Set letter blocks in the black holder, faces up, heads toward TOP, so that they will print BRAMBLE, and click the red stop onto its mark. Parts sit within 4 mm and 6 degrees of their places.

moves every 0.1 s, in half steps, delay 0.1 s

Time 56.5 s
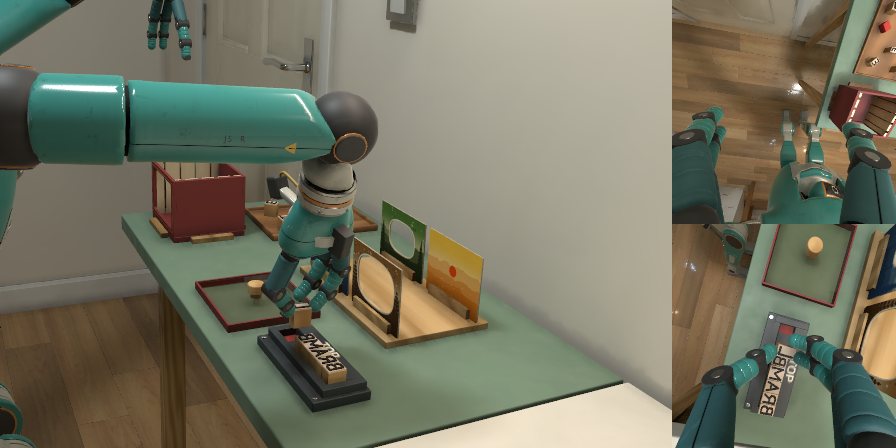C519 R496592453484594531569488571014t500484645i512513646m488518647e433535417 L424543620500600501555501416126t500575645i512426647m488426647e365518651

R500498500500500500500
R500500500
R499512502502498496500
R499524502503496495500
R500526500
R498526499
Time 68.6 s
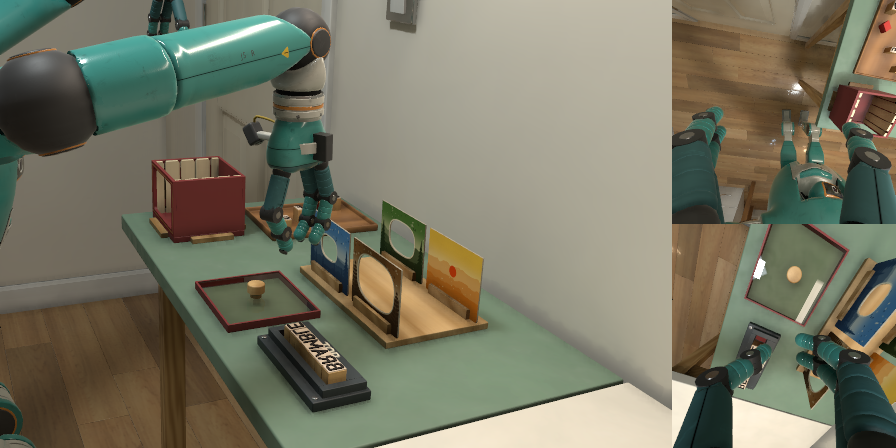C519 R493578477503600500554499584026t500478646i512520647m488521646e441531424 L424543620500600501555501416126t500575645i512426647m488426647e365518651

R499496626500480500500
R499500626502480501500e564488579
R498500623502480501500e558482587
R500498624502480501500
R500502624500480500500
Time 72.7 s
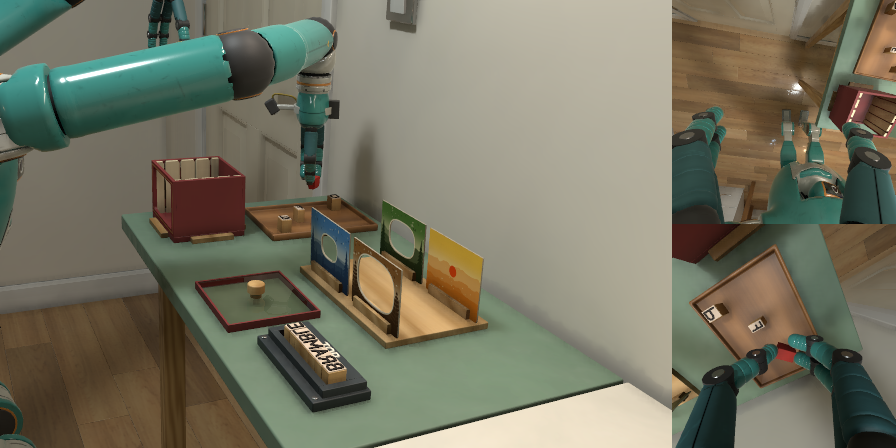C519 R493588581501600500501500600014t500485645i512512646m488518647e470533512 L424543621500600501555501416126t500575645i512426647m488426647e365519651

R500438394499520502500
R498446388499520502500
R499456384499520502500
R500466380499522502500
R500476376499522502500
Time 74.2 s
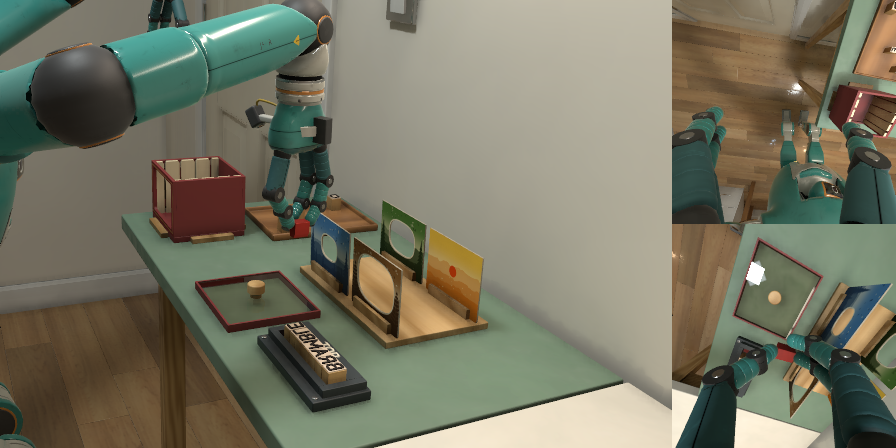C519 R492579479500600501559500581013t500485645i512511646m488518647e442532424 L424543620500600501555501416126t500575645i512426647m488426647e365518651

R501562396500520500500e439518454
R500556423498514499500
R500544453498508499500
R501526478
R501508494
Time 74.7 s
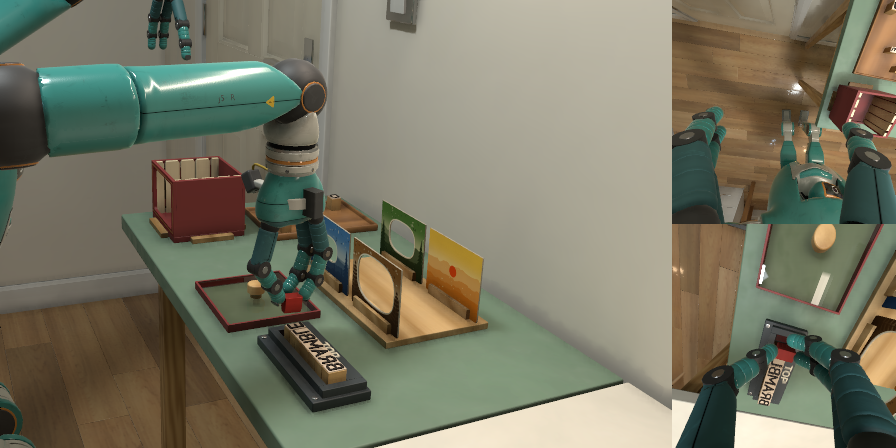C519 R492592461500600500568500573013t500485645i512511646m488518647e432534417 L424543620500600501555501416126t500575645i512426647m488426647e365518651

hold
hold
R500514500497504501500
R503528499496508500500
R503528499
R500518500
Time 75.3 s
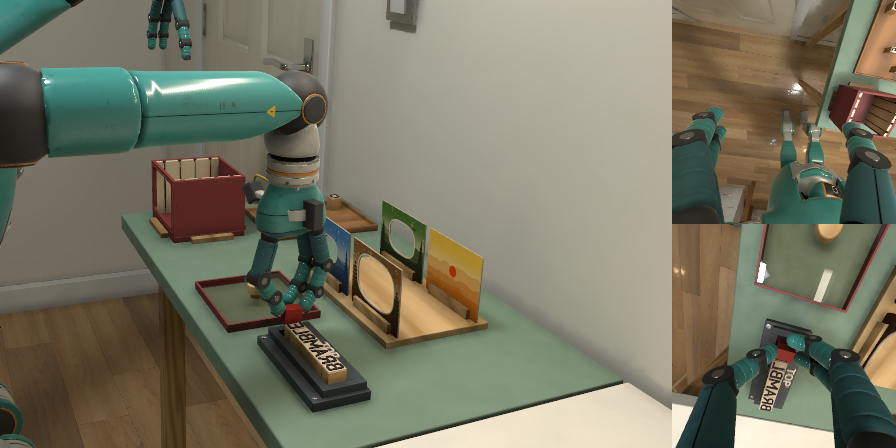C519 R492597461500600498570501571013t500485645i512511646m488518647e433534417 L424543620500600501555501416126t500575645i512426647m488426647e365518651

R500514500
R500512500
R500510500
R500506500
R500504500
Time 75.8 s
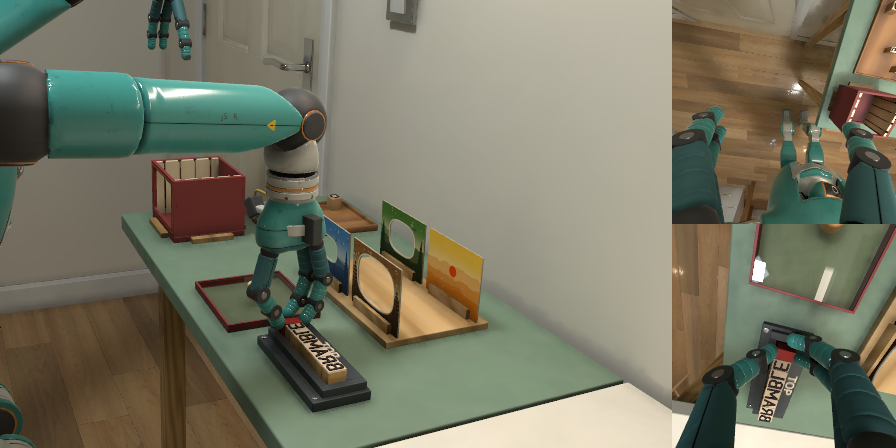C519 R492600461500600498570501571013t500485645i512511646m488518647e433534417 L424543620500600501555501416126t500575645i512426647m488426647e365518651

hold
hold
Rt500502500m500495499
Rt500501500m500498500
Rt500499500i500501500m500501500
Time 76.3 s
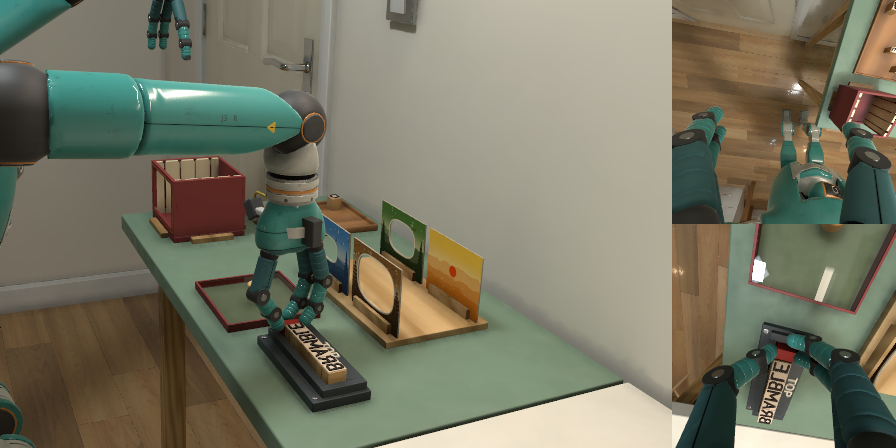C519 R492600461500600498570501571013t500484645i512511646m488518647e433534417 L424543620500600501555501416126t500575645i512426647m488426647e365518651

Rt500498500i500503500m500502500
Rt500497500i500504500m500504500
Rt500496500i500505500m500505500
Rt500496500i500507501m500503500
Rm500500499
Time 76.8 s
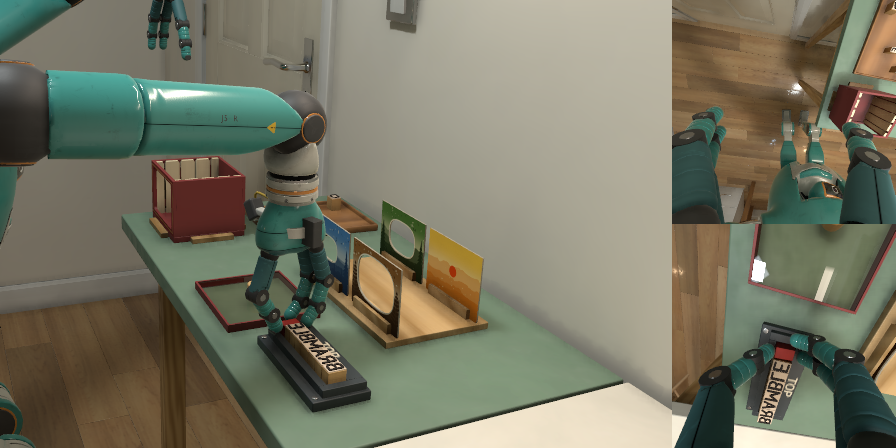C519 R492600461500600498570501571021t500481646i512515646m488522647e433534417 L424543620500600501555501416126t500575645i512426647m488426647e365518651

hold
Rt500499500i500502500m500499500
R500498500
R500488500i500501500
R502478501502500501500
R509478505504500500500
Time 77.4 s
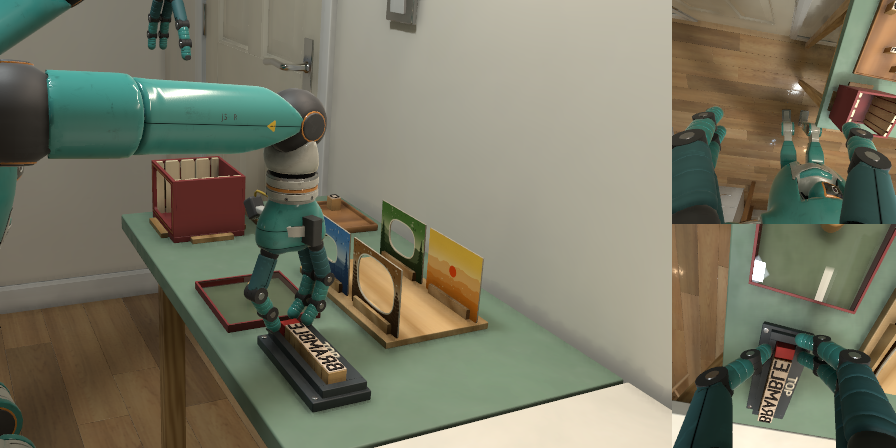C519 R492599461500600498570501571026t500478646i512520647m488522647e433534417 L424543620500600501555501416126t500575645i512426647m488426647e365518651

R517484511
R521494516
R522500518
R514504512
R507508504
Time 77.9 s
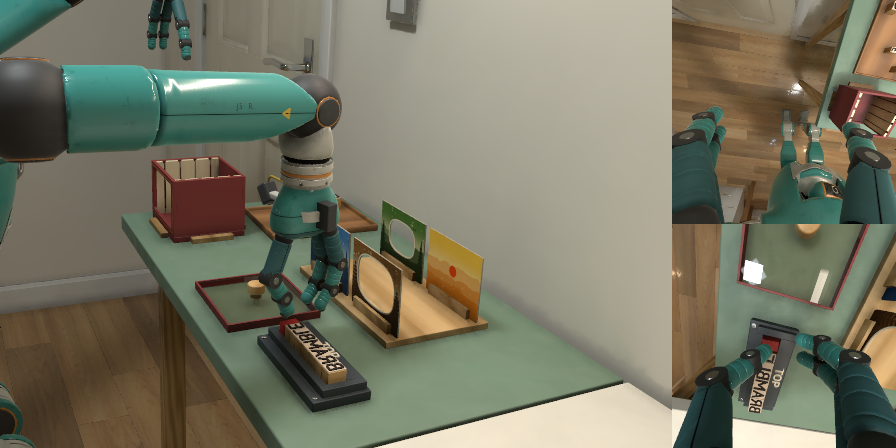C519 R497596464500600500570500571026t500478646i512521647m488522647e436533420 L424543620500600501555501416126t500575645i512426647m488426647e365518651

R502510501
R500508500
R500508500
R500506500
R500506500
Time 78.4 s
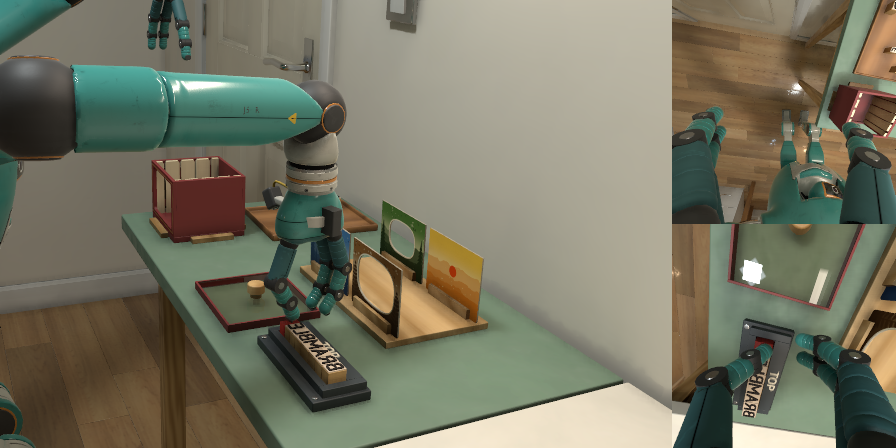C519 R497598465500600500570500571026t500478645i512521647m488522647e437533420 L424543620500600501555501416126t500575645i512426647m488426647e365518651

hold
hold
R500482500t500490500i500509500m500508500
R498456499t500479500i500517500m500516500
R489424494t500477500i500521500m500520500e490506493
R481404490t500485500e487506491
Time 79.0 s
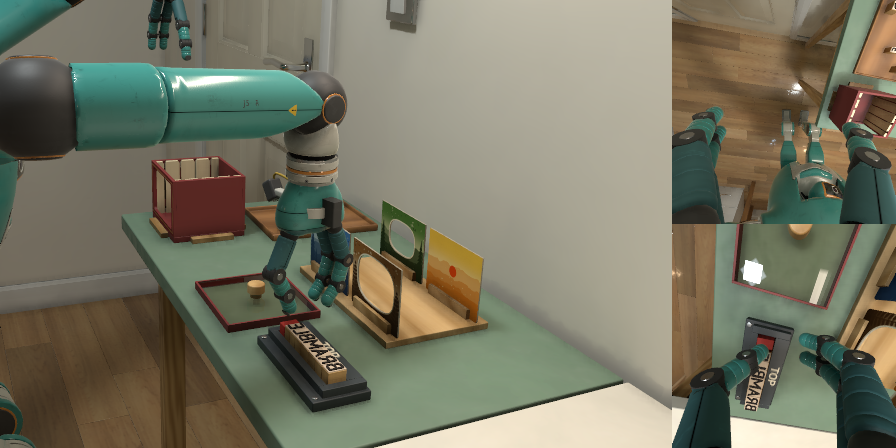C519 R497593465500600500570500571041t500470646i512527647m488528647e437533420 L424543620500600501555501416126t500575645i512426647m488426647e365518651

R469400481t500494500e482504488
R458410477e480506487
R459428478e480506487
R468452483e482500491
R484478492e490494497
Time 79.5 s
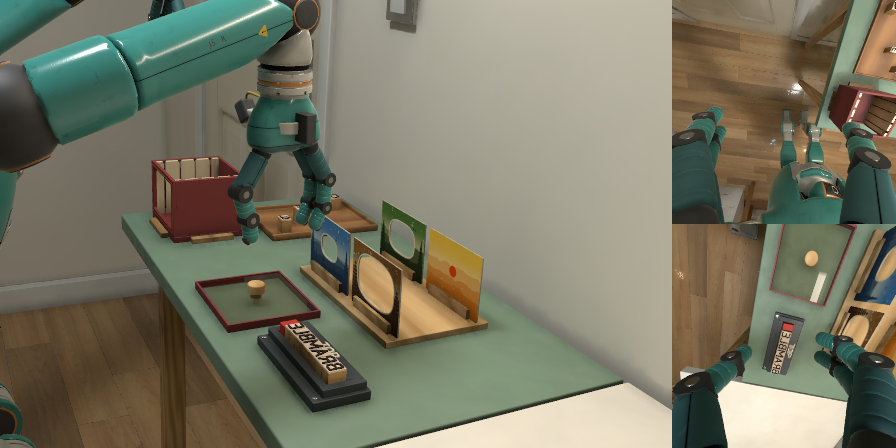C519 R488569460501600500570499571070t500456646i512542647m488542647e432535417 L424543620500600501555501416126t500575645i512426647m488426647e365518651

hold
R500500500
hold
hold
hold
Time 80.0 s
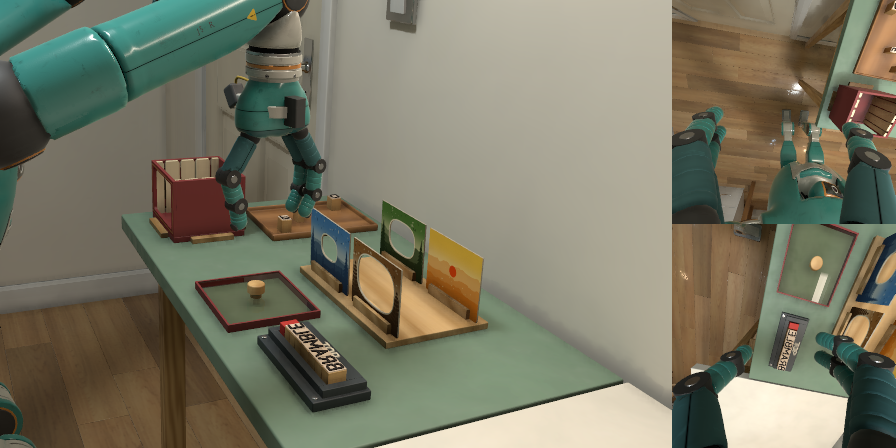C519 R486566459500600500570500571070t500456646i512543647m488542647e431534416 L424543620500600501555501416126t500575645i512426647m488426647e365519651

hold
hold
hold
hold
hold
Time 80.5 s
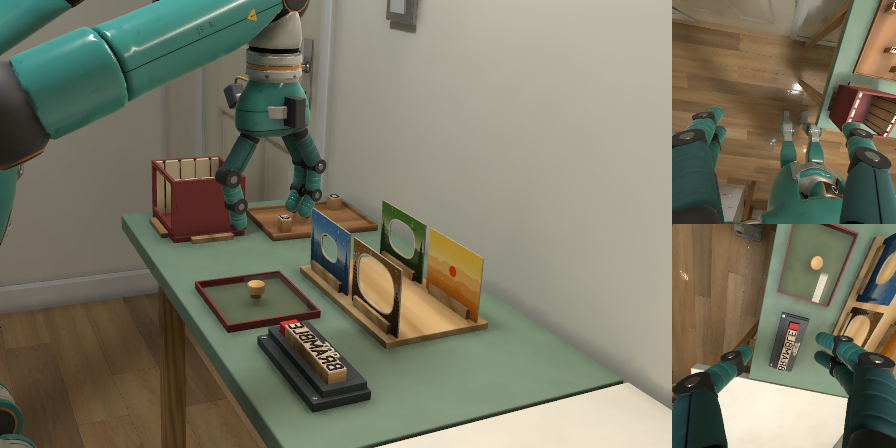C519 R486566459500600500570500571070t500456646i512543647m488542647e431534416 L424543620500600501555501416126t500575645i512426647m488426647e365519651

done
